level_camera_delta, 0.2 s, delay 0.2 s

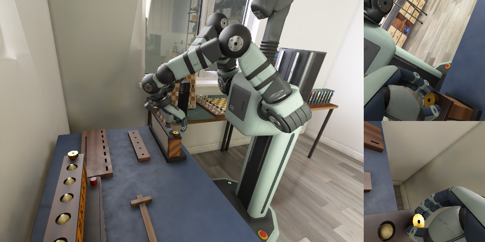R -98 331 878, 0 100 0, -87 0 49, 19, tips 14 23 104, 20 53 105, 6 55 105, -8 36 47. L 8 331 623, 0 100 0, -100 0 -2, 19, tips 13 -24 104, 20 -54 105, 5 -57 105, -9 -36 47. Base. Camera 463, 4 41 91, 99 -10 0

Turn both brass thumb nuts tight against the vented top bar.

R500500500501427499513t498494500i500508500m499506500r500498505 L500500500500427500513t500507500i500492500m500496500r500501504 B500500500
